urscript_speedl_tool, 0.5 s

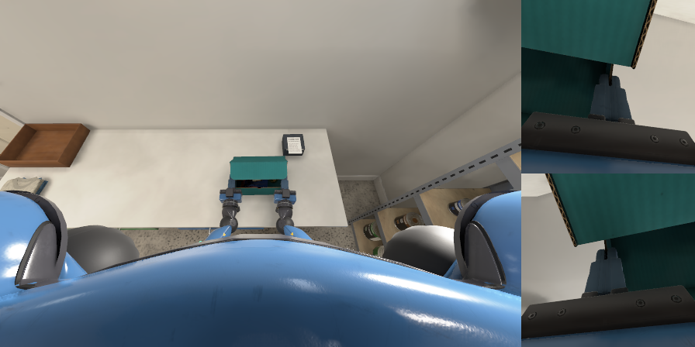R 114 751 359, 6 5 100, -100 -3 6, 2. L -134 749 363, -1 5 100, -100 2 -1, 3. Base. Head 0 63. Camera 897, 0 89 46, 100 0 0

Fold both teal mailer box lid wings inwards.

speedl(in_tool([0.015, -0.005, -0.005, -0.05, -0.09, -0.03]), a=5) # right
rq_move(243) # right
speedl(in_tool([0.015, 0.004, -0.004, 0.04, -0.09, 0.02]), a=5) # left
rq_move(244) # left
set_base([0.000, 0.000, 0.000])
set_head([0.00, 0.00])
